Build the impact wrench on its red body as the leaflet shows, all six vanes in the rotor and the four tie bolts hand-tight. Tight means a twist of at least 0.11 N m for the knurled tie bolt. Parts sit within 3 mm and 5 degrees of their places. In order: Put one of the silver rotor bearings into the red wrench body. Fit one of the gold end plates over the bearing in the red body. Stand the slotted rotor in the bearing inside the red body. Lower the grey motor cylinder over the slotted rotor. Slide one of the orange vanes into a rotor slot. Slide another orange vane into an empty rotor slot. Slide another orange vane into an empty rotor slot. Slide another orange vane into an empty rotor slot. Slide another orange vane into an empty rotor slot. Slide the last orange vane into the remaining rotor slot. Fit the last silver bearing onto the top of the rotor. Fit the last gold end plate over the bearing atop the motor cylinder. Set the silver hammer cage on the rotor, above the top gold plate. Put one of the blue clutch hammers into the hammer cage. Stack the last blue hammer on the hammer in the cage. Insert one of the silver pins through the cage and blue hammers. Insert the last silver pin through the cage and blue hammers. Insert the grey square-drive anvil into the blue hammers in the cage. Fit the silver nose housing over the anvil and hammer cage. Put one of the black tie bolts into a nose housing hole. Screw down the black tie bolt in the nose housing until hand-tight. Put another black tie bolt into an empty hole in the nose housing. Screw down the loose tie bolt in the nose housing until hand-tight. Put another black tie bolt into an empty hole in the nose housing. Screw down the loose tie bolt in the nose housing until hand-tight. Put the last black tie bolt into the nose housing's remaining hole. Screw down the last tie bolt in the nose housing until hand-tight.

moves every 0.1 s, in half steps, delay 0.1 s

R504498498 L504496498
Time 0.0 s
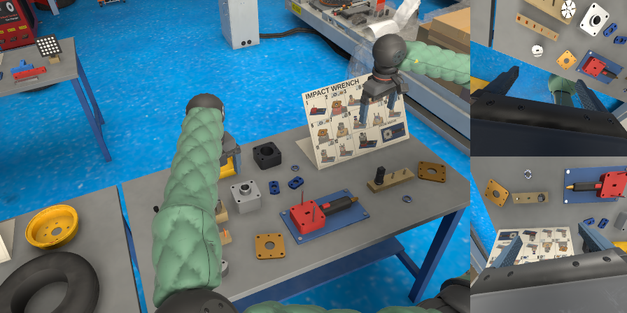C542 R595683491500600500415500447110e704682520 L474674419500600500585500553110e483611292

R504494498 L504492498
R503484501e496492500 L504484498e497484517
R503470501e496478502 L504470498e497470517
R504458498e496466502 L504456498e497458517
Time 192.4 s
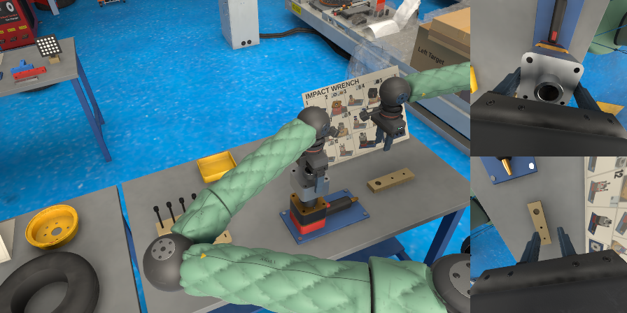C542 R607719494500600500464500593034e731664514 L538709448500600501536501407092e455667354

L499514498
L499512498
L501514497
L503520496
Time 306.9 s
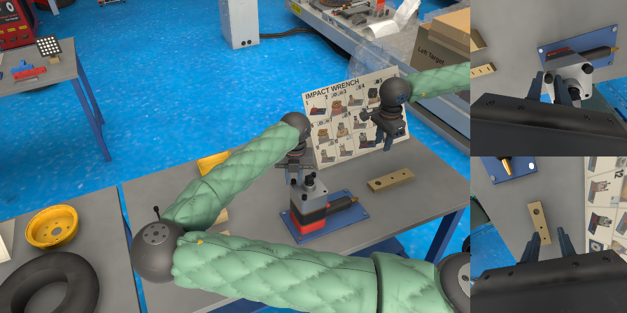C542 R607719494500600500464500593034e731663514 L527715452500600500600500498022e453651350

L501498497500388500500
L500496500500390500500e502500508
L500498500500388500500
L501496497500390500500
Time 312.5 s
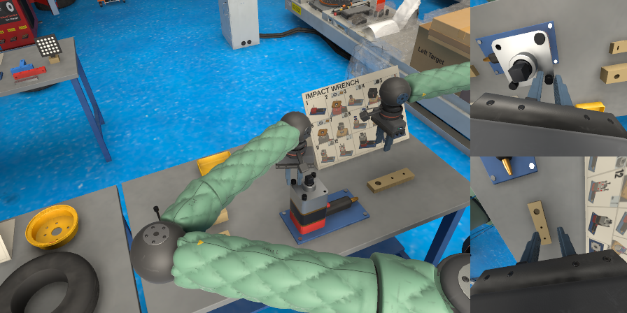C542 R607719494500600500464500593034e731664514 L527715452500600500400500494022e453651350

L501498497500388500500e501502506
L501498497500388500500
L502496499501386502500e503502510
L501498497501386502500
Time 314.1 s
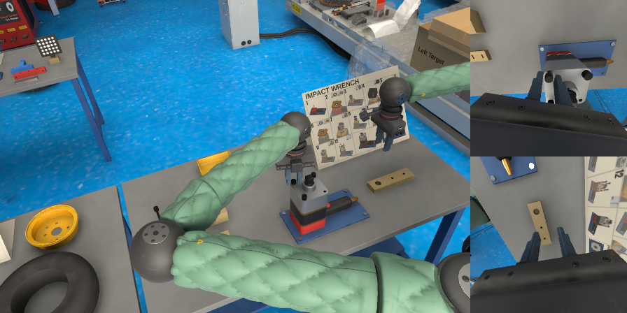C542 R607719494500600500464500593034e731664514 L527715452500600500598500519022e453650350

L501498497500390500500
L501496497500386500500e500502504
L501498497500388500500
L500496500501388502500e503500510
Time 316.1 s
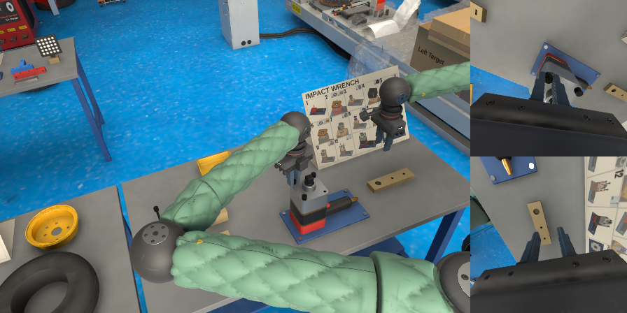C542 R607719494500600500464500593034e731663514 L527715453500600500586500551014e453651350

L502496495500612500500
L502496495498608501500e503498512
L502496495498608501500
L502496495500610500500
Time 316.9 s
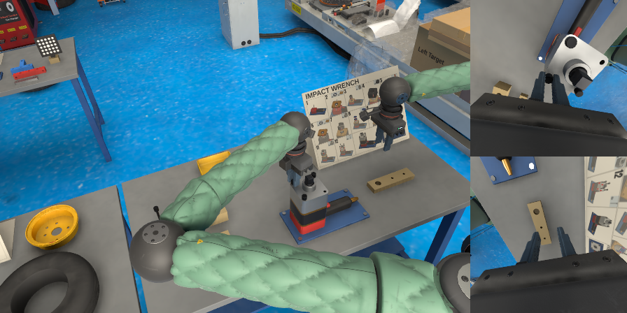C542 R607719494500600500464500593034e731664514 L527715453500600500551500414014e453650350

L502494495500612500500
L502494495500610500500e502498508
L502494495500610500500
L502494495500610500500
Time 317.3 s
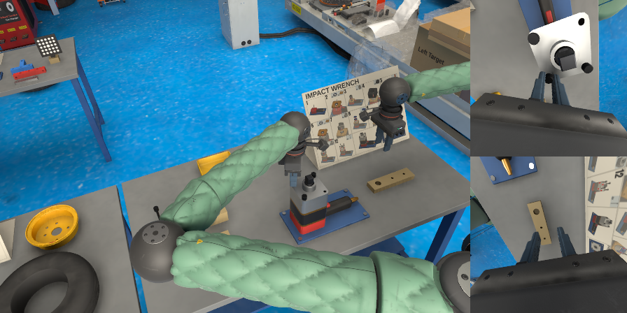C542 R607719494500600500464500593034e731663514 L527715453500600500474500403014e453650350

L502494495500610500500e501502506
L502494495500612500500
L502494495500610500500
L500494496500604500500e501500506
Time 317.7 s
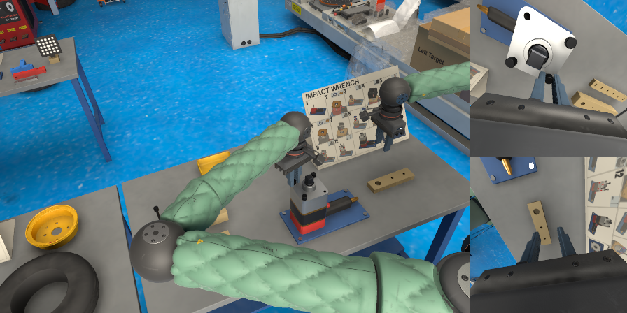C542 R607719494500600500464500593034e731664514 L527715452500600500414500449015e453650350

L499494498500568500500
hold
L500494500500506500500
hold
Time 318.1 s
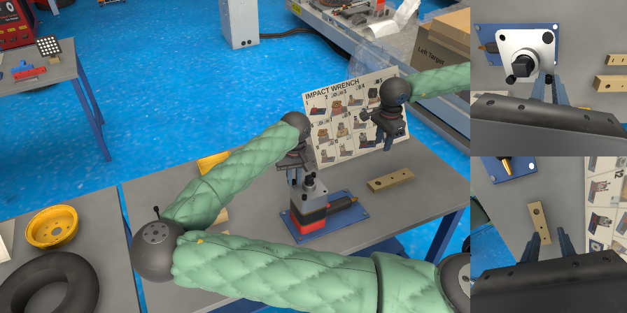C542 R607719494500600500464500593034e731664514 L527715452500600499401500486015e454650350

hold
L502494499503540501500
L502494499503572501500
L501496497500558500500
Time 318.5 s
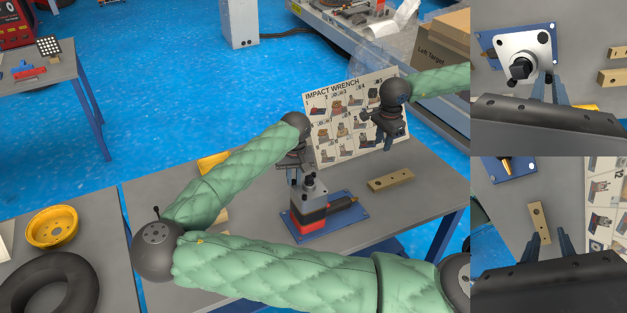C542 R607719494500600500464500593034e731664514 L527715452500600500400500505015e453650350

hold
L502496499500504500500
hold
L502496499502502499514
L502496499502500499509
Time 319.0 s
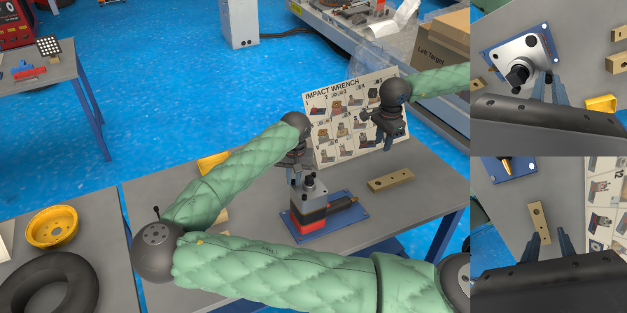C542 R607719494500600500464500593034e731664514 L527715452500600500402500522014e453651350

L502496499500500500500
hold
L501494497
L501476497
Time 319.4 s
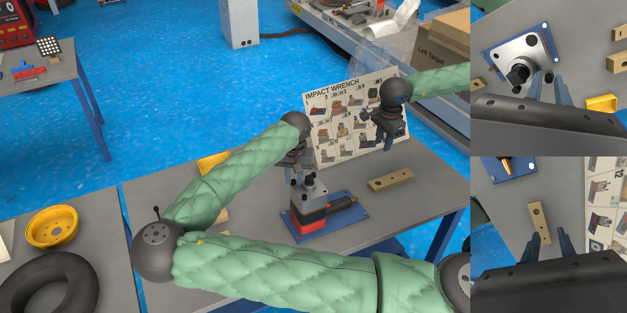C542 R607719494500600500464500593034e731664514 L527714452500600500402500522023e453651350

L498458496e503480505
L492458497500496500500
L482472495500492500500
L459484493500482500500
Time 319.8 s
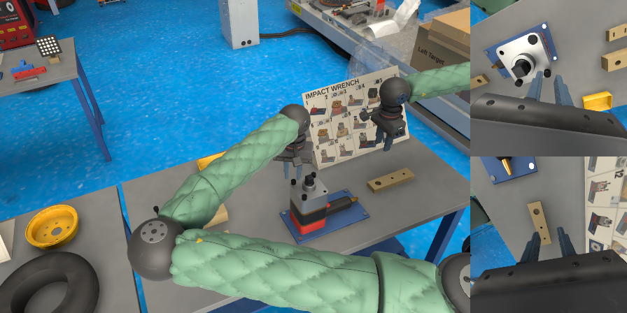C542 R607719494500600500464500593034e731664514 L526708452500600500402500520023e453647349

L438492490500472500500
L421498489500466500500
L412500489500464500503
L410502488500462500500e494502456
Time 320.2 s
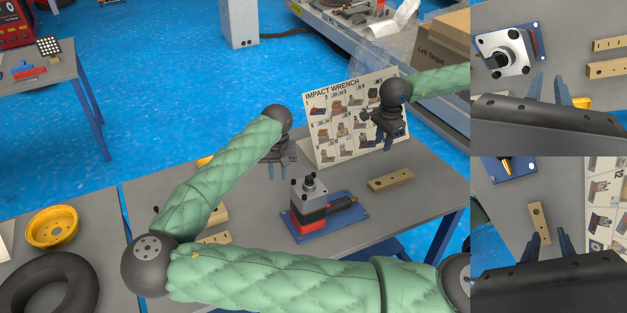C542 R607719494500600500464500593034e731664514 L512707451500600500400500500023e452648341

L412504489501462502500
L412504489501460502500
L412506489500460500500
L412508489500462500500
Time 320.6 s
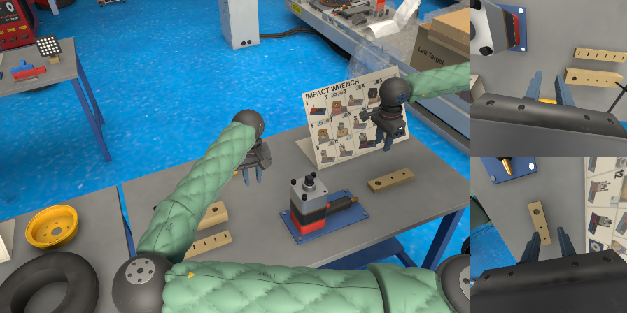C542 R607719494500600500464500593034e731664514 L491708448501600500405500468026e451649328

L412508489501462502500e499508479
L413506491501462502500e499504485
L412506489500462500500e499504485
L414510488500462500500e500508491
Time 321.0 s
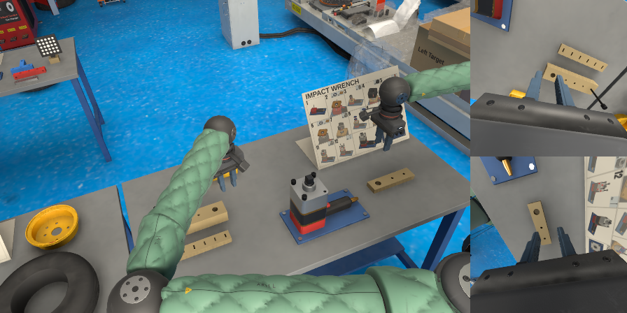C542 R607719494500600500464500593034e731663514 L474710447500600500416500446026e450650323

L413508491501462502500e500506496
L412508489499462503500
L415506490501462502503
L414508488500462500500
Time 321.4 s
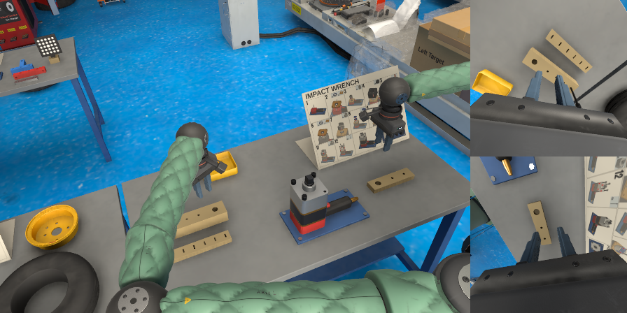C542 R606719494500600500464500593034e731663514 L455713444500600500434500425026e450651318

L415508490500462500500
L413508491499462503500e500504513
L413508491499462503500e500498518
L415506490501462502500
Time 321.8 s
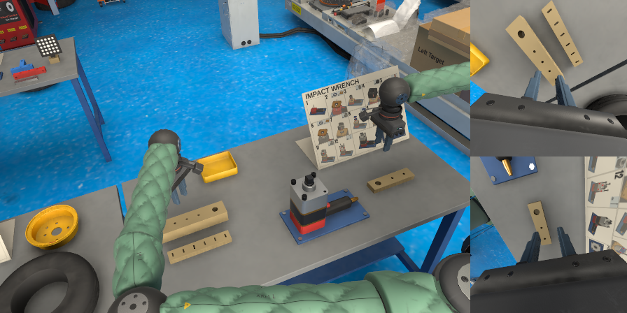C542 R606719494500600500464500593034e731664514 L436716442500600499458500409029e450652316

L420506490501464502500
L431506491501470502500
L446504493501476502500
L471500496500486500500
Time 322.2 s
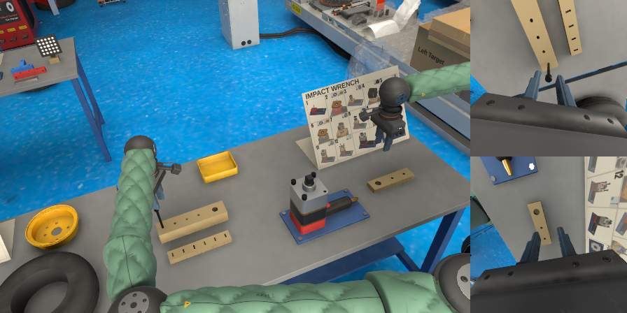C542 R606719494500600500464500593034e731664514 L420718441500600500481500402029e450653317

hold
hold
hold
hold
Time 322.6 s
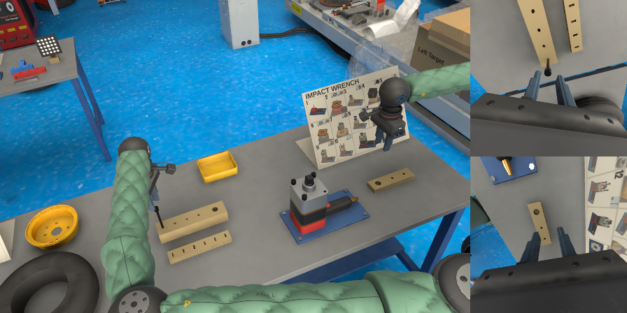C542 R606719494500600500464500593034e731664514 L417718440501600500485500401029e450653318

hold
hold
L505496502
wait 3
L502514499501500502500
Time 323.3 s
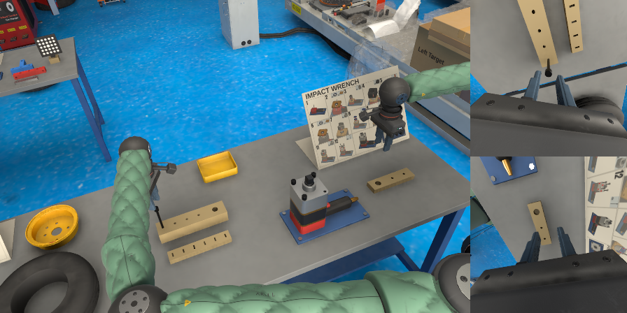C542 R606719494500600500464500593034e731664514 L418718441501600500485500401029e450653318

L500530500
L501534497
L502520499
hold
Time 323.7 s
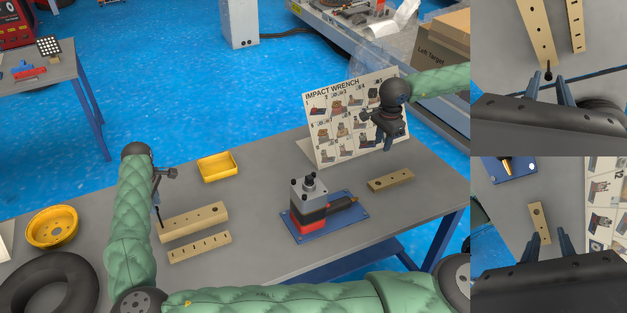C542 R606719494500600500464500593034e731664514 L417723441500600500485500401029e450655318

L504498500
L504496500500500500477
hold
hold
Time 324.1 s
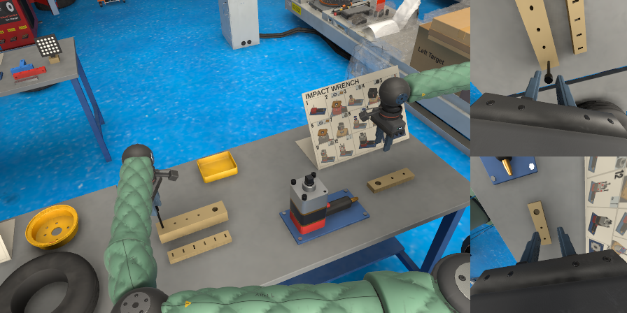C542 R607719494500600500464500593034e731664514 L417725441500600500485500401029e450656318

hold
L502492499
L502472499e499490516
L504448498e501480515
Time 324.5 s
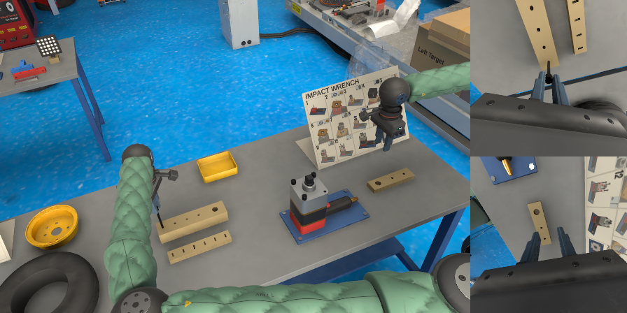C542 R606719494500600500464500593034e731664514 L417724441500600500485500401015e450656318

L505428497
L508418498500498500500
L520410495500492500500
L537414489500486500500
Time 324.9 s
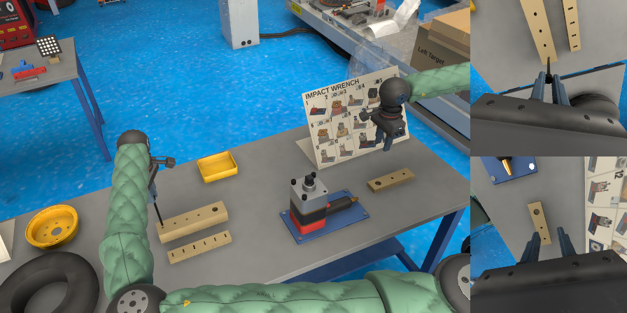C542 R607719494500600500464500593034e731664514 L418710441500600500486500401015e450651317

L561420484500478500500
L581434479500470500500e502480486
L593448477498464501500e502482486
L597460475499462498500e502488486
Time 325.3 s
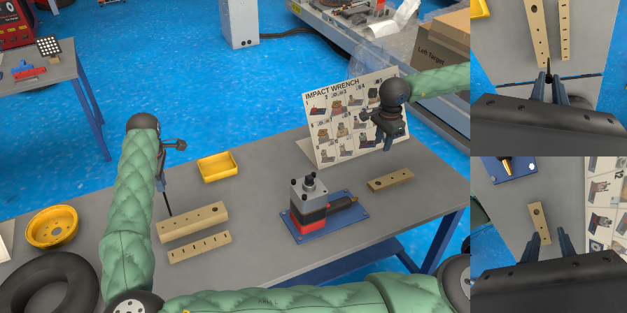C542 R606719494500600500464500593034e731664514 L431695437499600501504501400015e451647312

L598472477499462498500
L599476479499462498500
L600476481499462498500
L597476484499462498500
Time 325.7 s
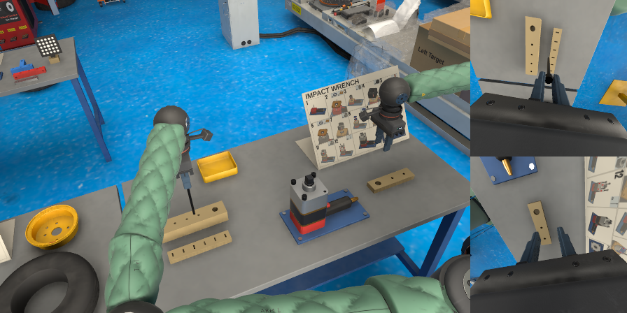C542 R606719494500600500464500593034e731664514 L451689433499600500531500405015e452645306

L599476488500462500500
L600476492500462500500e499484516
L600476492499462498500
L600476496499462498500
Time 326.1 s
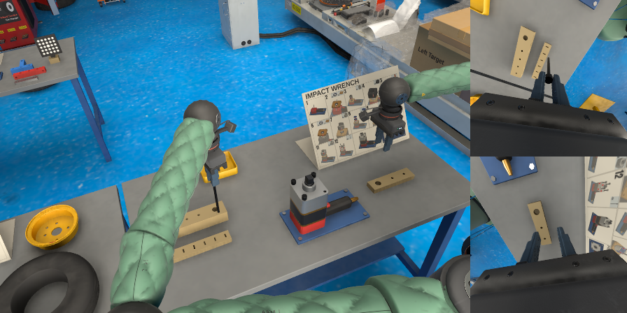C542 R606719494500600500464500593034e731664514 L471685430499600500556501417015e452643305

L599478499499462498500
L597476502500462500500
L597476504500462500500
L599476508500462500500e499474554
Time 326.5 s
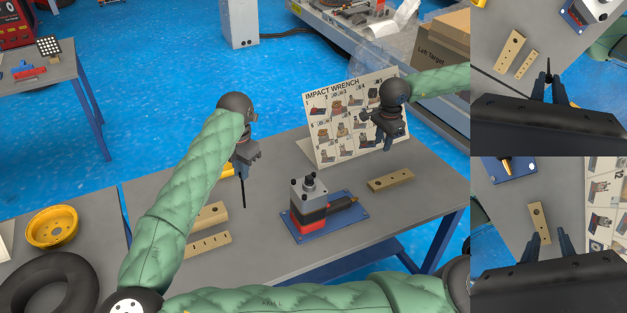C542 R606719494500600500464500593034e731664514 L492681430499600500577501436015e452640310

L596476511501462497500
L599476512499462498500
L596476516500464500500
L595476518500464500500e507470579
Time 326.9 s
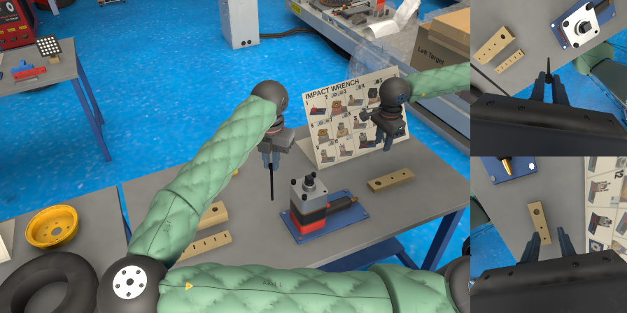C542 R607719494500600500464500593034e731664514 L512676433499600500591500460015e452635321

L597476522502462499500e511466583
L597478522502462499500e515466586
L598484524500462500500e518470591
L595492523499464498500e522470592
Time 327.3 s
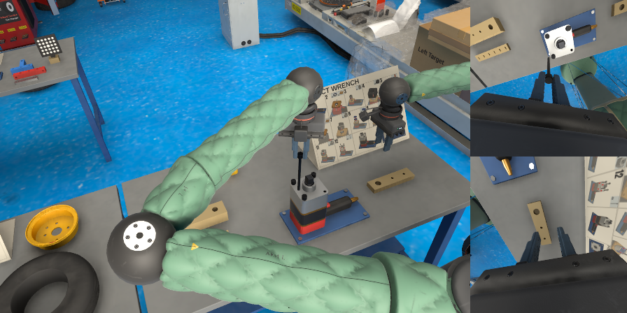C542 R607719494500600500464500593034e731663514 L532672437499600500599501486015e454627336

L584508522499468498500
L566522517502474499500
L542536509502482499500
L523540502502490499500
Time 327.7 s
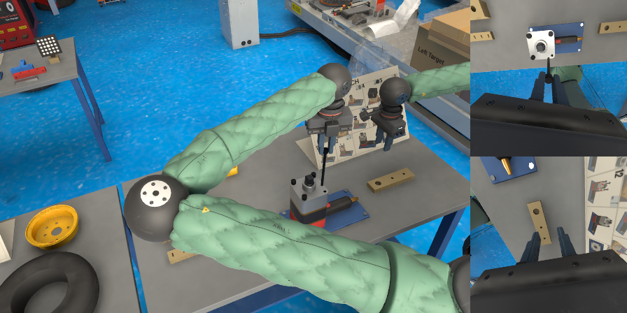C542 R607719494500600500464500593034e731663514 L548675442499600500600501508015e458622353

L508526498
L503508496
L501498497500500500500
hold
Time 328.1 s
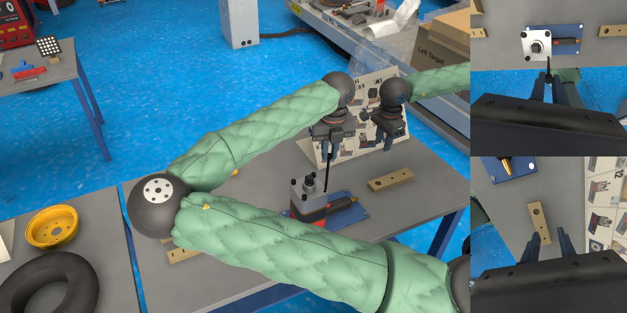C542 R607719494500600500464500593034e731663514 L550680443500600500599500511015e458624356

hold
hold
L498498496
L497498495
hold
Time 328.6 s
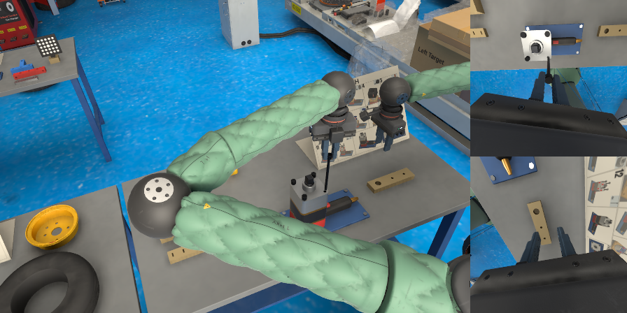C542 R607719494500600500464500593034e731663514 L550680443500600500599500511015e458624356

hold
hold
L499504498
L497512499
L499516498
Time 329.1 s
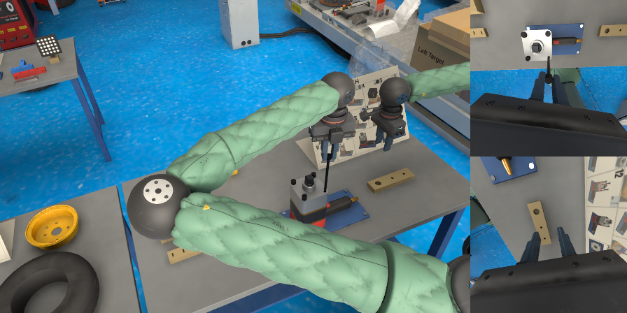C542 R607719494500600500464500593034e731663514 L549681442500600500599500511015e458625356

L501516497
L501518497502496499500
L501520497502490499500
L501524497500480500500e499510507
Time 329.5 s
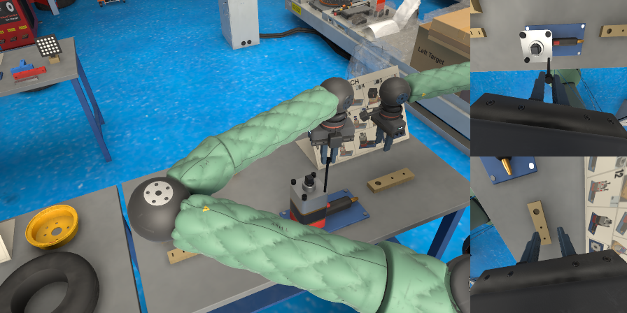C542 R607719494500600500464500593034e731663514 L549685443500600500599500512015e458627356

L499528498500474500500e503510510
L499536498500468500500e500516509
L499542498500464500500
L501544497500462500500
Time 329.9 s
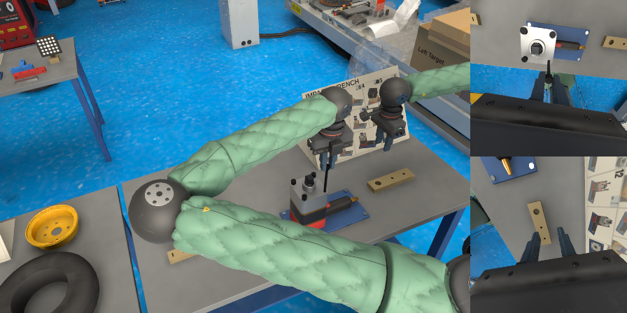C542 R607719494500600500464500593034e731664514 L549692443500600500596500529015e458629357

L501546497500460500500
L501544497502462499500
L501542497502462499500
L500542496500462500500
